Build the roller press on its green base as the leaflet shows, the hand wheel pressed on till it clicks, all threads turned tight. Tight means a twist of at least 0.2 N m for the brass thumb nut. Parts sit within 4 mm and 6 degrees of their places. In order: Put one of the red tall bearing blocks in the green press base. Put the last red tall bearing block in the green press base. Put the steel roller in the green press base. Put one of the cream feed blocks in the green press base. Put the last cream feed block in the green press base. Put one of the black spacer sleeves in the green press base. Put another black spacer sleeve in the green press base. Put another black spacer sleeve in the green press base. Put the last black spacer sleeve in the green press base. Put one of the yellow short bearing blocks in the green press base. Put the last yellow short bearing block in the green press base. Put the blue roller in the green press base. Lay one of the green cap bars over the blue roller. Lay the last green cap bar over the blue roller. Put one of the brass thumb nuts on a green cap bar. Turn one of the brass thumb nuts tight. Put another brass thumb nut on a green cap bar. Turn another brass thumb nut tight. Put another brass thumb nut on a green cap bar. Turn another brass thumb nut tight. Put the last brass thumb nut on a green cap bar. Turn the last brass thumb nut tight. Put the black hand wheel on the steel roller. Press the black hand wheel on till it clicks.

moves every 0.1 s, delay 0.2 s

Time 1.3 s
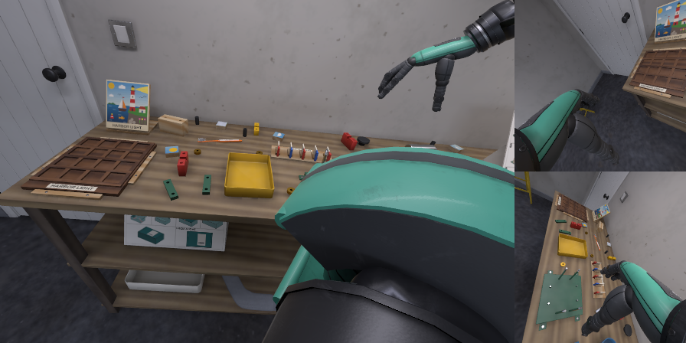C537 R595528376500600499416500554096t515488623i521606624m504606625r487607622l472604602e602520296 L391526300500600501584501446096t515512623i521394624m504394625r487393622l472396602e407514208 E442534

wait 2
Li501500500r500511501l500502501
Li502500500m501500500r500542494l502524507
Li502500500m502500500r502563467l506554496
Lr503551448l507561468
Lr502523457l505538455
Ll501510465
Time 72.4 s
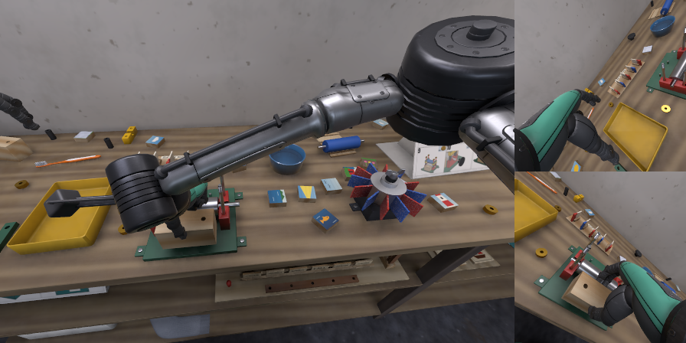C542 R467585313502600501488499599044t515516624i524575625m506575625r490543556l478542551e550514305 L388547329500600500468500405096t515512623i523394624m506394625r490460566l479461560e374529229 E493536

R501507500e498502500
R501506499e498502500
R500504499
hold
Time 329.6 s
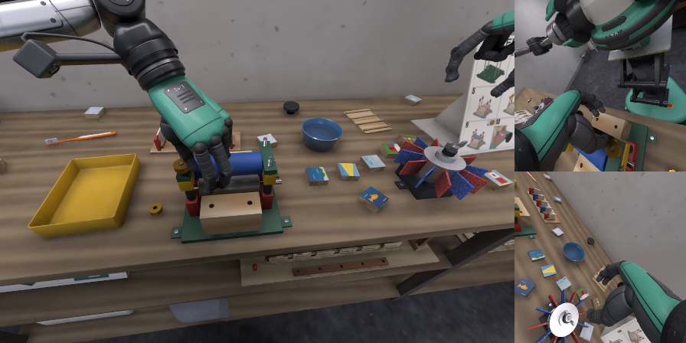C546 R601533348500600500447500585057t515511625i524582626m506583626r490540566l479540559e626522255 L481555308500600500421500561040t507480623i524426626m506425625r490460566l478461559e400513273 E493536

L491500516t503504501
L500501519t500507501
L510501518t497509501
L517501513t492508501
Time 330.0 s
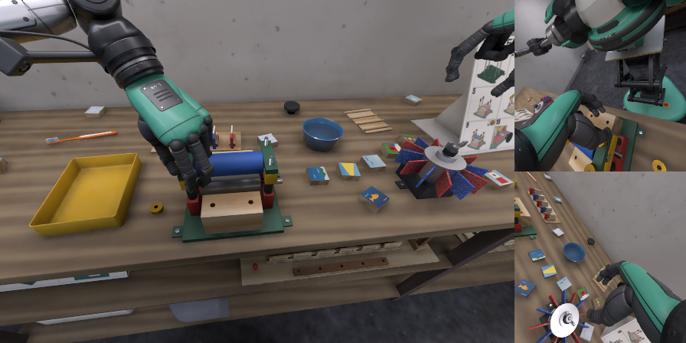C546 R602532348500600500447500585057t515511625i524582626m506583626r490540566l479540559e626523255 L474554309500600500420500561032t519473624i524426626m506425625r490460566l478461559e398514271 E493536

L521500503t489504500
L522500491t489496499e507494504
L515499481t493491499e498495497
L504499476t498488499
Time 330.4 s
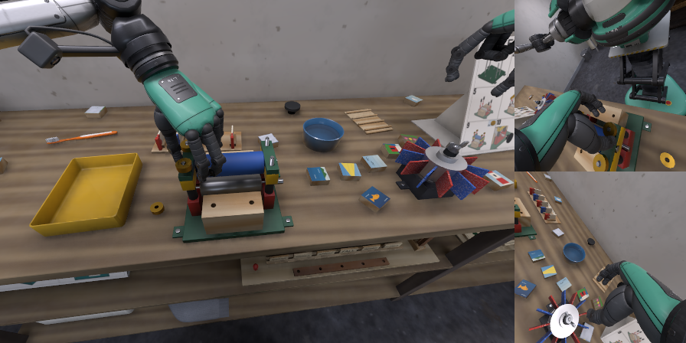C546 R602532347500600500447500585057t515511625i524582626m506583626r490540566l479540559e627522255 L478555314500600500420500560050t518490625i524426626m506425625r490460566l478461559e403514275 E493536

L491499478t504489499
L481499485t507493500
L477500499t506498501
L480501511t504502501
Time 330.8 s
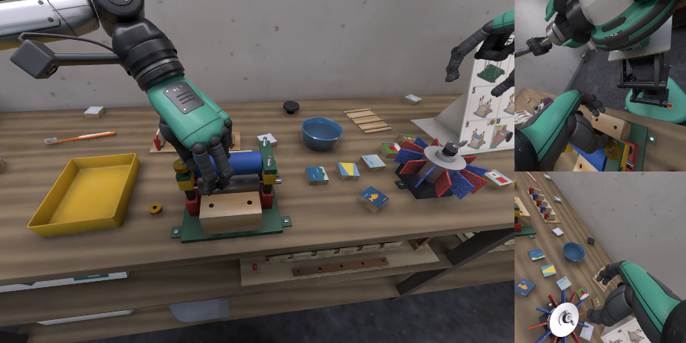C546 R601532347500600500447500585057t515511625i524582626m506583626r490540566l479540559e626522255 L480555307500600500421500561039t509479623i524426626m506425625r490460566l478461559e399513273 E493536

L492500519t502503501
L503500521e512498511
L508500517t499502500e513497511
L506500513e511497509
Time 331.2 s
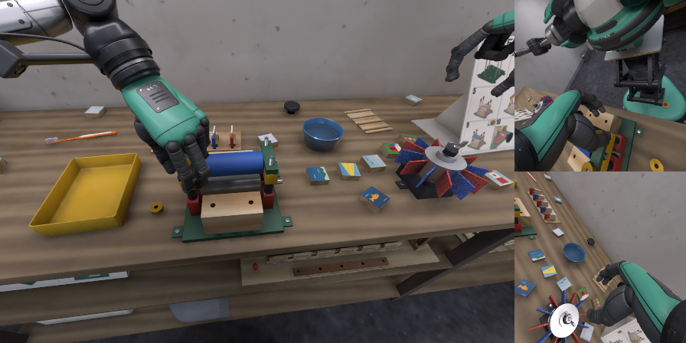C546 R602532347500600500447500585057t515511625i524582626m506583626r490540566l479540559e627522255 L473555309500600500420500561038t516479624i524426626m506425625r490460566l478461559e397515271 E493536

L497498507
L488499502t497497500
L489498501t499499500
L495499500t500499500
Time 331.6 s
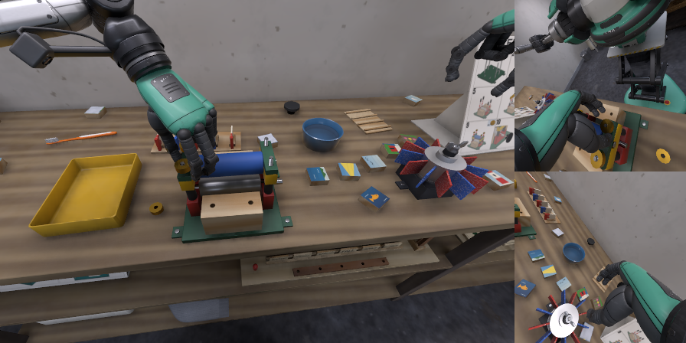C546 R601532348500600500447500585057t515511625i524582626m506583626r490540566l479540559e626522255 L474555315500600499421500561041t515482624i524426626m506425625r490460566l478461559e401514274 E493536

Lt501500500
hold
L501500499
L505500496
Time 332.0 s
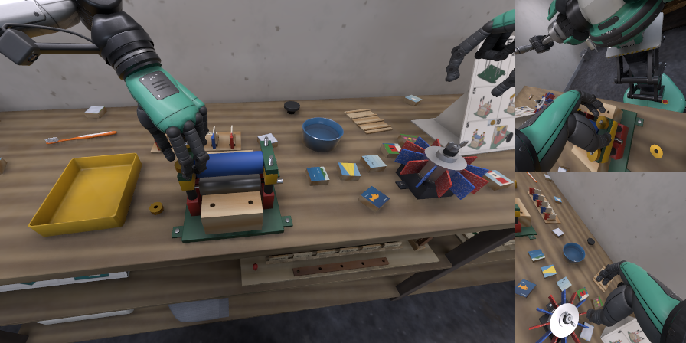C546 R602532347500600500447500585057t515511625i524582626m506583626r490540566l479540559e626522255 L471554315500600500421500561040t514480625i524426626m506425625r490460566l478461559e399514273 E493536

L510500494
L516500497
L519500501
L521500497
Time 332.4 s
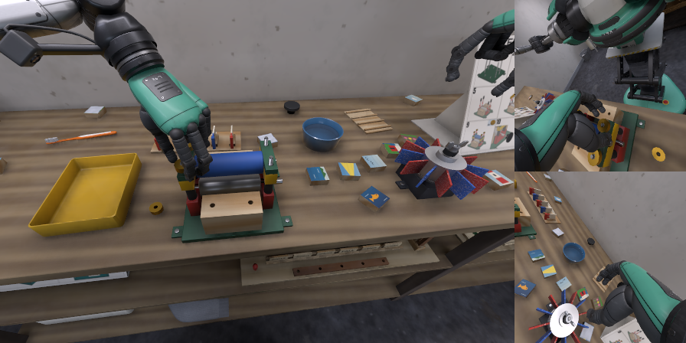C546 R602532347500600500447500585057t515511625i524582626m506583626r490540566l479540559e626522255 L473554314500600500421500561040t515481625i524426626m506425625r490460566l478461559e400514273 E493536

L520500490t500494499e505497503
L512500482t501490499e498495497
L502499478t504489499
L491499481t506492500
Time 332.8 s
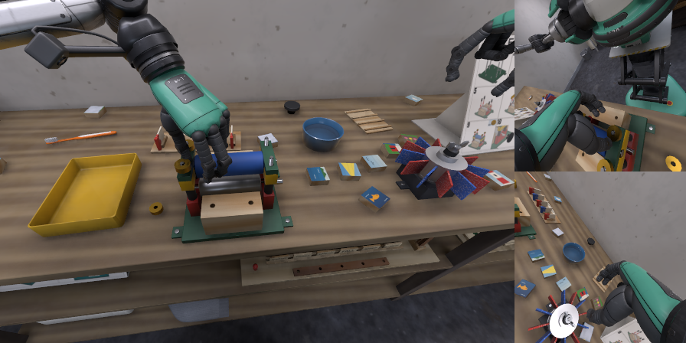C546 R601533347500600500447500585057t515511625i524582626m506583626r490540566l479540559e626522254 L481555313500600500421500561047t512488625i524426626m506425625r490460566l478461559e403513275 E493536

L482499489
L479500501t501502501
L482501509t499504501
L492500516
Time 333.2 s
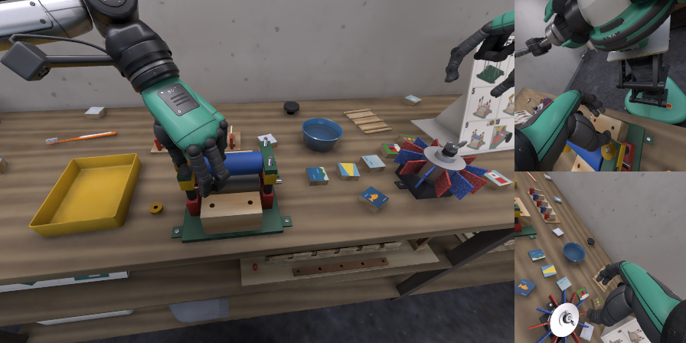C546 R601532348500600500447500585057t515511625i524582626m506583626r490540566l479540559e626523255 L478555307500600500421500561036t516477624i524426626m506425625r490460566l478461559e399513272 E493536

L501500518t498505500
L510500517t496504500
L516500512t492503499e515496512
L521500501t492498499e512496509
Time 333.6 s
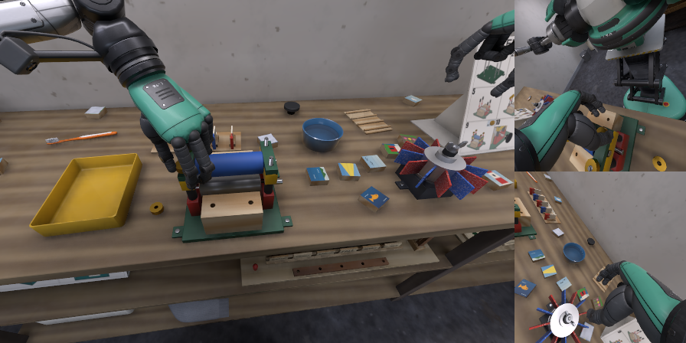C546 R602532348500600500447500585057t515511625i524582626m506583626r490540566l479540559e627523255 L474555312500600500420500561039t521480625i524426626m506425625r490460566l478461559e399515273 E493536

L521499490t493494499e506497504
L513499482t497491499e497498497
L503499477t501490499e491498492
L490500479t504493500e486500488
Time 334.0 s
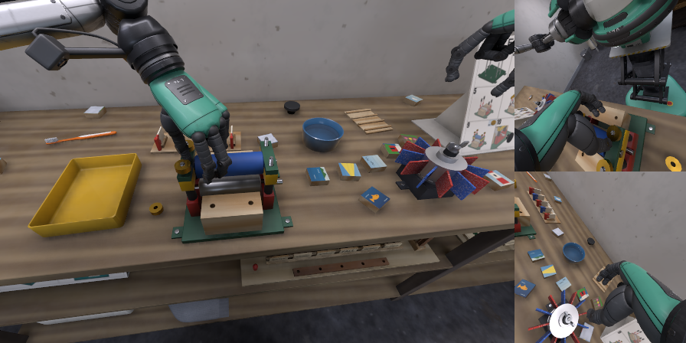C546 R601533348500600500447500585057t515511625i524582626m506583626r490540566l479540559e626522254 L480555313500600500420500561048t510488624i524426626m506425625r490460566l478461559e403513275 E493536

L481499485t506497501e482501484
L478501499t504501501e487504489
L481500512t502503501e495503496
L492500520t501503500e505501505
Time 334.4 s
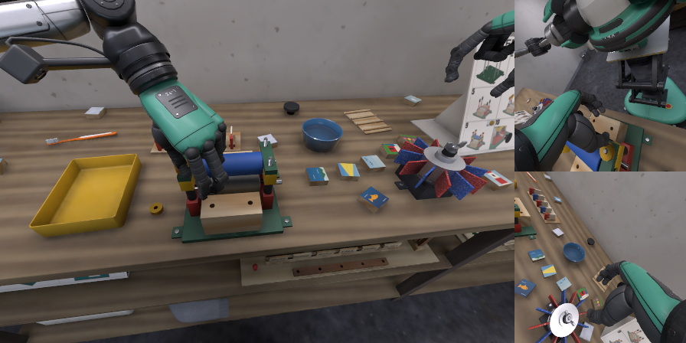C546 R601533348500600500447500585057t515511625i524582626m506583626r490540566l479540559e626523255 L479555306500600500421500561038t512478624i524426626m506425625r490460566l478461559e398513271 E493536

L502500520e512499511
L507500517
L505500513
L497499508t495498500
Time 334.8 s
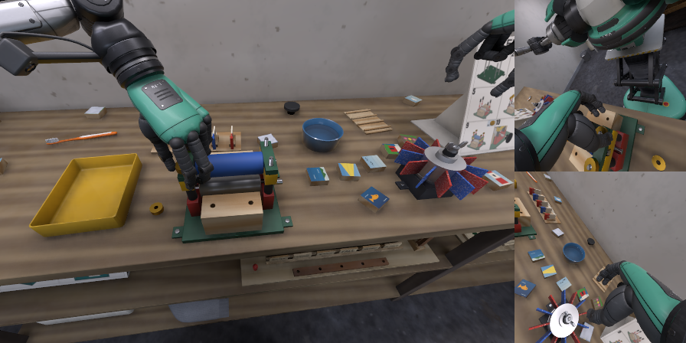C546 R601533348500600500447500585057t515511625i524582626m506583626r490540566l479540559e627523255 L474555312500600499420500561041t518481625i524426626m506425625r490460566l478461559e399514272 E493536

L489498503t496497500
L489498500t499499500
Lt501500500
hold
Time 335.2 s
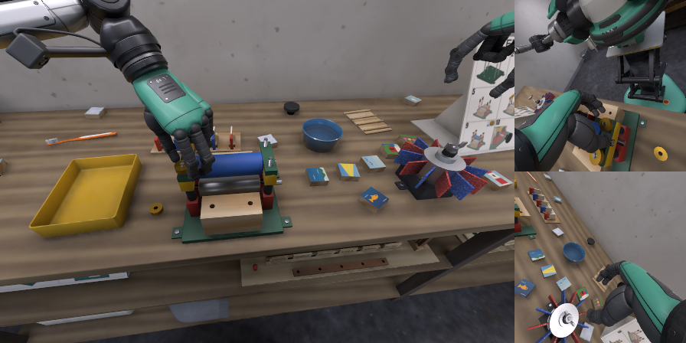C546 R601533348500600500447500585057t515511625i524582626m506583626r490540566l479540559e626523255 L472555315500600500421500561041t514481624i524426626m506425625r490460566l478461559e400514273 E493536

Lt501500500
L501500500
L505500496
L510500494
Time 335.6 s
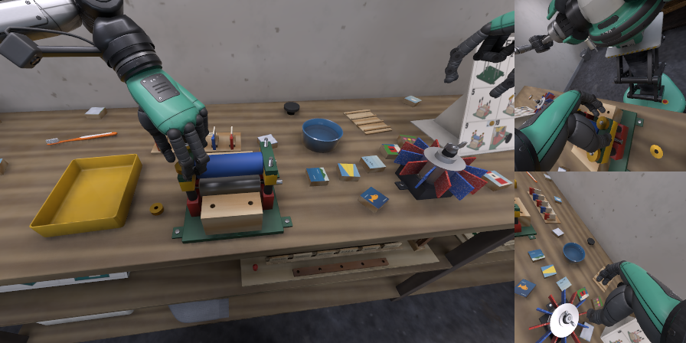C546 R601533348500600500447500585057t515511625i524582626m506583626r490540566l479540559e626523255 L471555315500600500421500561040t515481624i524426626m506425625r490460566l478461559e399515273 E493536

L516500497
L519499501
L521499497e510495507
L520499490t500493500
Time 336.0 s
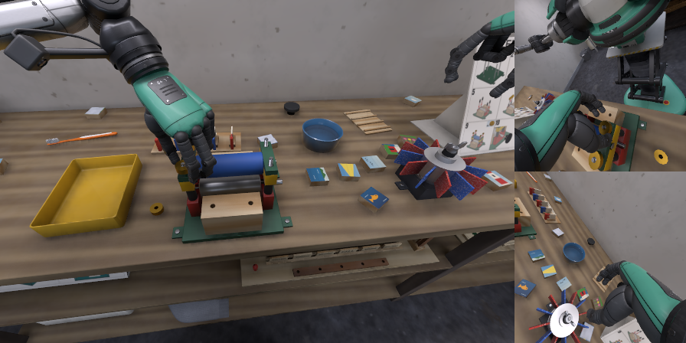C545 R602533348500600500447500585057t515511625i524582626m506583626r490540566l479540559e627523255 L475555314500600500420500561043t516484625i524426626m506425625r490460566l478461559e401515274 E493536

L512499482t501490500
L502499478t504489499
L490500482t506492499
L482500489
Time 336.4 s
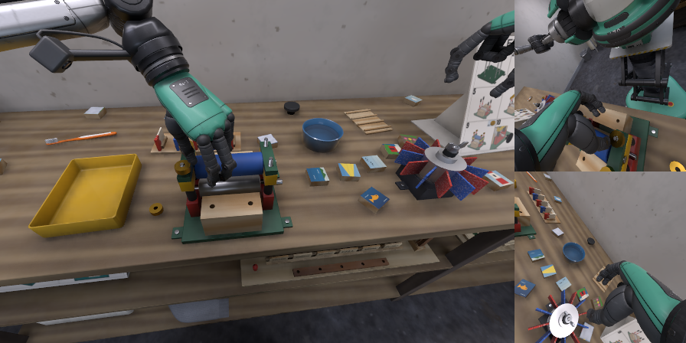C546 R601533348500600500447500585057t515511625i524582626m506583626r490540566l479540559e626522254 L482555311500600500421500561043t511484625i524426626m506425625r490460566l478461559e403513275 E493536

L480500500t501502500
L483500509t499504501e495499495
L491500516
L500500519t498504501
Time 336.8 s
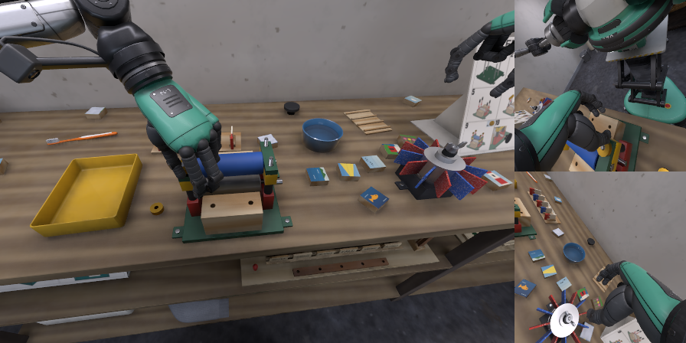C545 R601533348500600500447500585057t515511625i524582626m506583626r490540566l479540559e627523255 L477555307500600500421500561036t516476624i524426626m506425625r490460566l478461559e398514271 E493536

L509500517t496505500
L517500513t492504500
L521500502t491499499
L521500490t493494499
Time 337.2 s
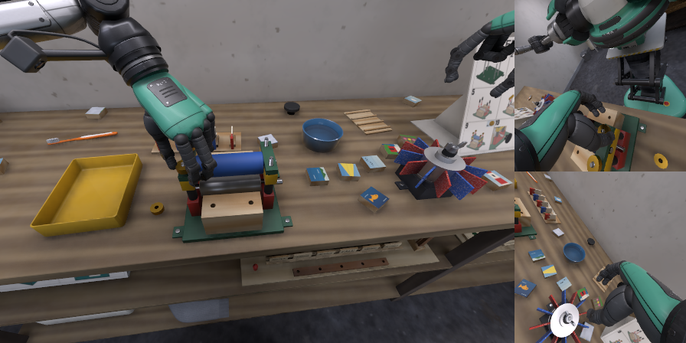C545 R602532348500600500447500585057t515511625i524582626m506583626r490540566l479540559e627523255 L475555313500600500420500560043t521484625i524426626m506425625r490460566l478461559e400514274 E493536

L513499481t496492499
L503499477t501491500e491497492
L490499479t504493500e485496486
L481500485t506496500
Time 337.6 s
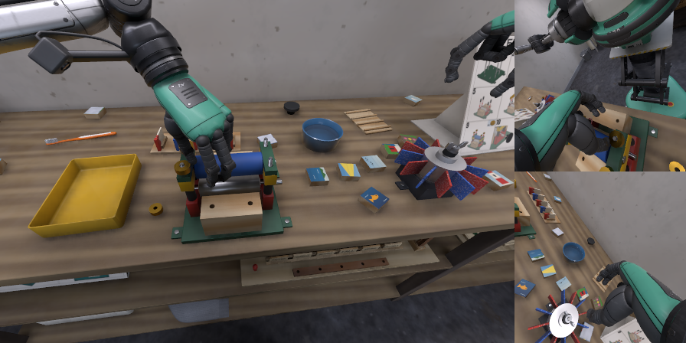C546 R601533348500600500447500585057t515511625i524582626m506583626r490540566l479540559e626522254 L481555312500600500421500561046t509487624i524426626m506425625r490460566l478461559e402514275 E493536

L478500499t504500500
L480501512t503502501
L491500520
L503500521t501502500
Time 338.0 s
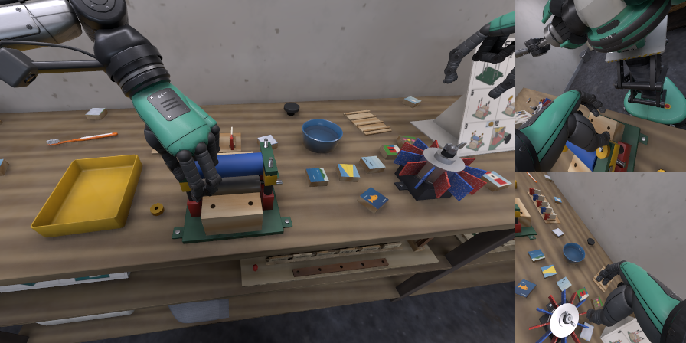C545 R601533348500600500447500585057t515511625i524582626m506583626r490540566l479540559e626523255 L477555306500600500421500561037t513478624i524426626m506425625r490460566l478461559e397514271 E493536

L508500517
L505499512
L497498507t495498500
L489498503t496497500
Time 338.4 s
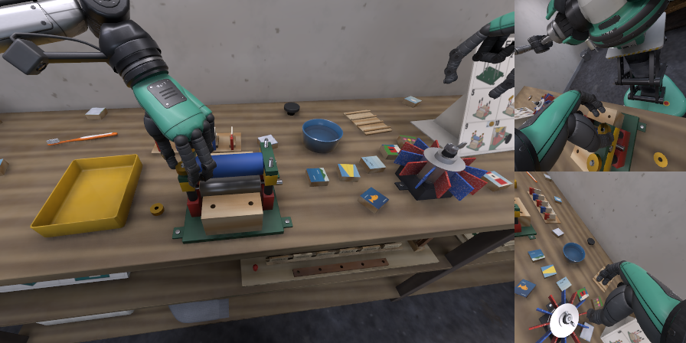C545 R601533348500600500447500585057t515511625i524582626m506583626r490540566l479540559e627523255 L474556314500600499420500561043t519483625i524426626m506425625r490460566l478461559e400515274 E493536

L489499501t499499500
hold
Lt501500500
Lt501500500
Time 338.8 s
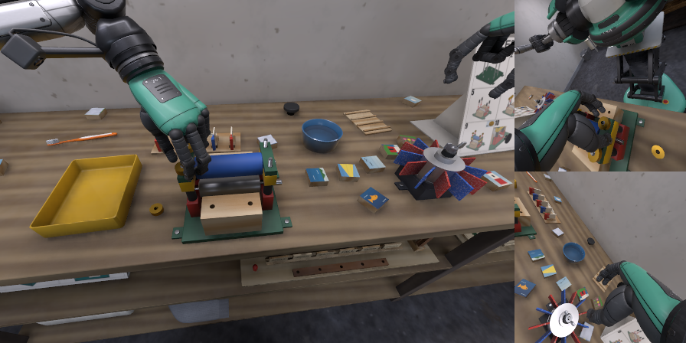C545 R601533348500600500447500585057t515511625i524582626m506583626r490540566l479540559e626523255 L471555316500600500420500561040t514481625i524426626m506425625r490460566l478461559e399515273 E493536

L501499499
L505500496e500496499
L510500493
L516500497
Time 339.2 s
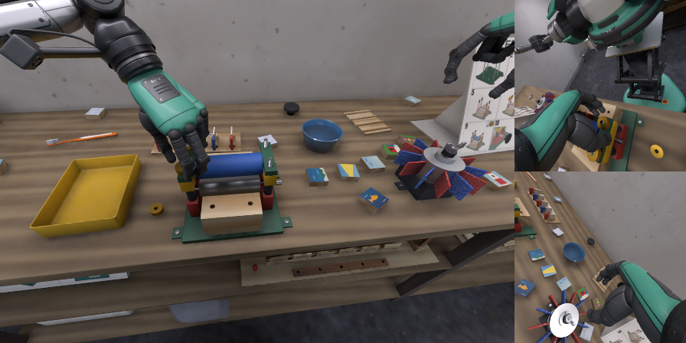C545 R601533348500600500447500585057t515511625i524582626m506583626r490540566l479540559e626523255 L471555316500600500421500561040t515481624i524426626m506425625r490460566l478461559e399515273 E493536

L519500501
L520500497
L519500489t500494500
L513500481t501490499
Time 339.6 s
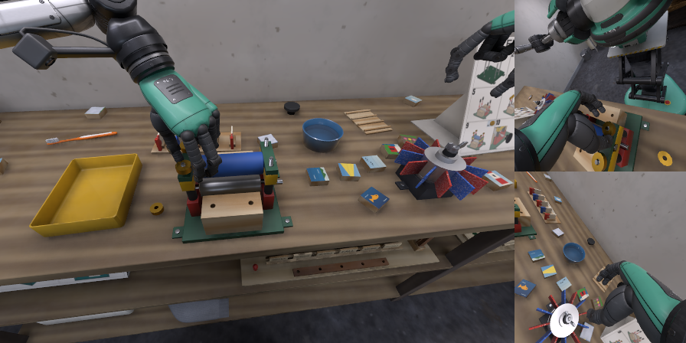C546 R602533348500600500447500585057t515511625i524582626m506583626r490540566l479540559e627523255 L477555315500600500420500561046t515486625i524426626m506425625r490460566l478461559e402514275 E493536

L504499476t504486499e490497491
L491499478t506489499
L480499484t510492500
L476500499t503500500
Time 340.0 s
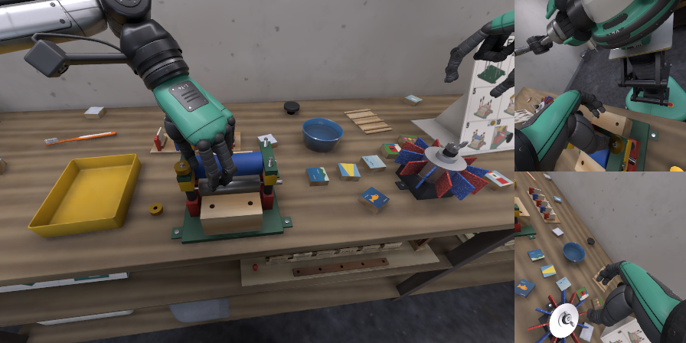C546 R601533348500600500447500585057t515511625i524582626m506583626r490540566l479540559e626522254 L482555309500600500421500561042t507483624i524426626m506425625r490460566l478461559e401513274 E493536

L479501512t500503501
L492500520t499504501
L503500521
L508500517t499502500e513497511
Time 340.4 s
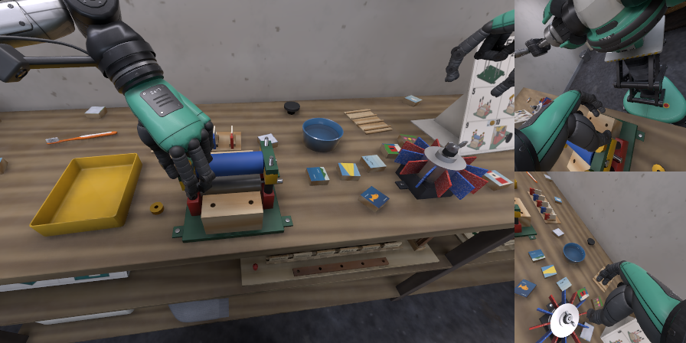C546 R601532348500600500447500585057t515511625i524582626m506583626r490540566l479540559e627523255 L474555307500600500421500561037t516478624i524426626m506425625r490460566l478461559e397514270 E493536

L505499513t495500500e510497508
L497498507t495498499e503497502
L488499503500498500500t497497499
L488499501501488500500t500499500
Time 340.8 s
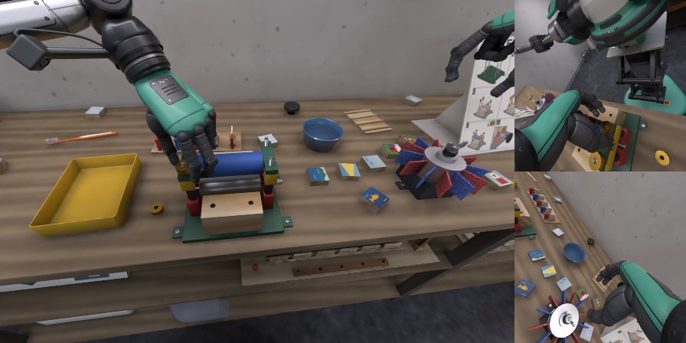C546 R601532348500600500447500585057t515511625i524582626m506583626r490540566l479540559e627522255 L475555314500600500420500561043t518484625i524426626m506425625r490460566l478461559e401514274 E493536

L494499500501477500500
L499499499501465501500e478497476
L500499499500456501500
Re500500500 L500499499501452500500e476491466
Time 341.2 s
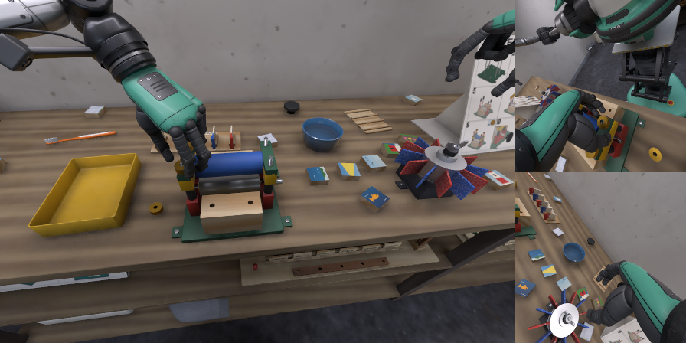C546 R602532347500600500447500585057t515511625i524582626m506583626r490540566l479540559e626522255 L471555315500600500412500547040t514481625i524426626m506425625r490460566l478461559e396514270 E493536

L500500499501451500500
L500499499501451500500
L500499499501451499500e492485476
L500499500501451499500
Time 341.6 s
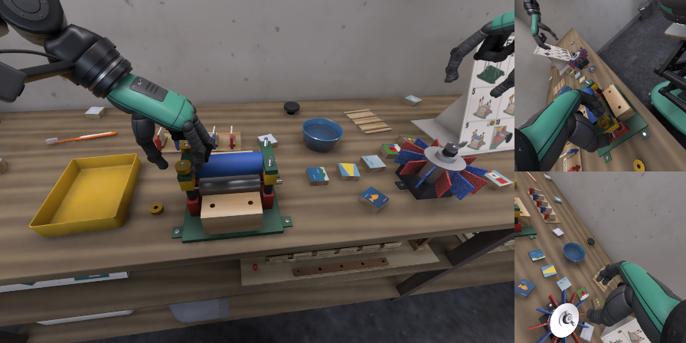C546 R601533348500600500447500585057t515511625i524582626m506583626r490540566l479540559e626523255 L471555315499600500400499493040t514481625i524426626m506425625r490460566l478461559e387511258 E493536

L501499500501451500500
L501498500501451500500
L501499500501451500500e516474508
L501499500501450500500
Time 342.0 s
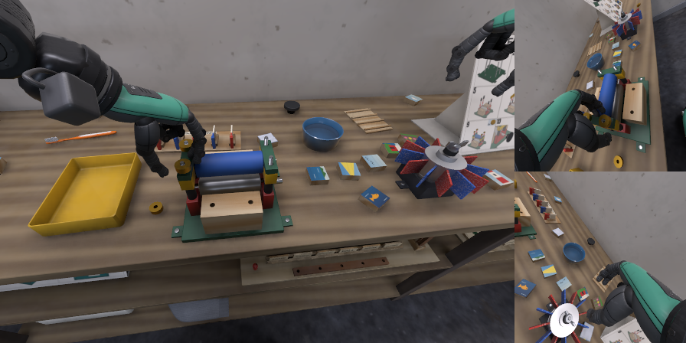C546 R602532347500600500447500585057t515511625i524582626m506583626r490540566l479540559e626522255 L471554315500600500434500425040t514481625i524426626m506425625r490460566l478461559e385504250 E493536

L501499501501450500500e531468521
L501500500501451500500
L501499501500451500500e543471525
L501499500500451500500
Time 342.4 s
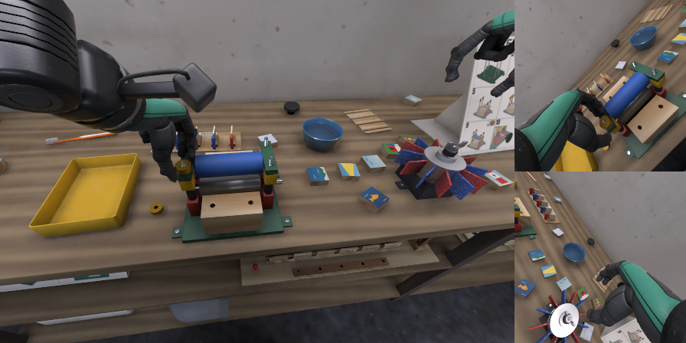C546 R601533348500600500447500585057t515511625i524582626m506583626r490540566l479540559e626523255 L472555315500600500497500400040t514481625i524426626m506425625r490460566l478461559e393494255 E493536

L501499500500452501500
L501500499499458501500e539489520
L501501499499467500500
L501500499500481500500
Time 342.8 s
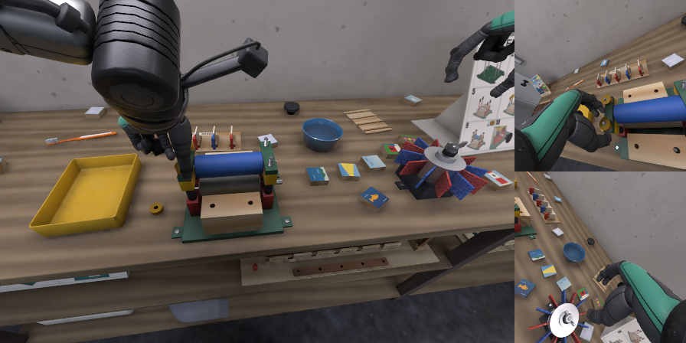C546 R601533348500600500447500585057t515511625i524582626m506583626r490540566l479540559e626523255 L471554315500600501561500421040t514481625i524426626m506425625r490460566l478461559e410484265 E493536

hold
hold
hold
L502502500t501496500i500504500m500503500
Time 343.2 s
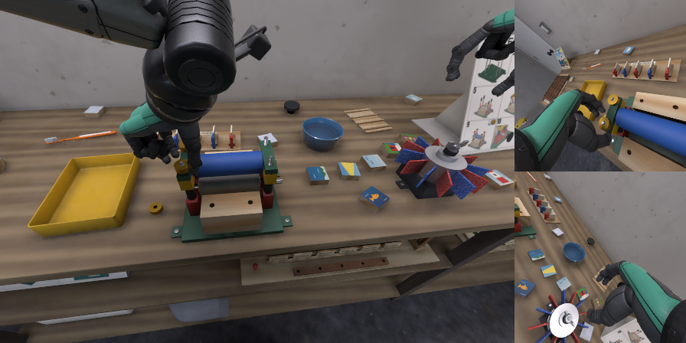C546 R602532347500600500447500585057t515511625i524582626m506583626r490540566l479540559e626522255 L472554315500600501582500443040t514481625i524426626m506425625r490460566l478461559e418482268 E493536

L503504501t501491500i500510500m500509500
L503503500t500488500i500512500m500512500
L501501500t501485497i499508498m500507498r500500499l501500499
Lt503467487i497517494m499515493r500500497l501499498
